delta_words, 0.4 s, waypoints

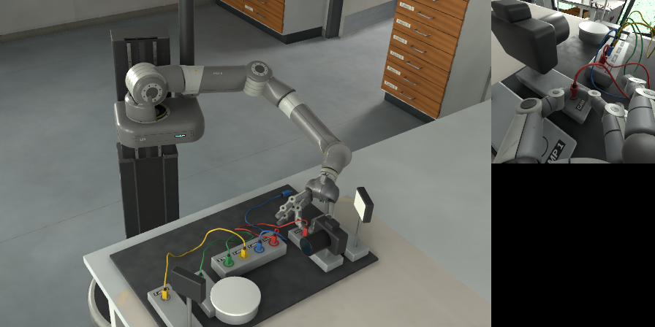R 252 1222 1432, -37 48 -79, -91 -3 41, 6, tips 0 -15 175, 30 95 176, 0 14 177, -30 95 176. Base. Camera 1285, 2 57 82, 100 -4 0

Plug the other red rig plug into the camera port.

R left 1 down 2 tipaway 0 open 5t500498500i500499500m500503500r500499500 B500500500
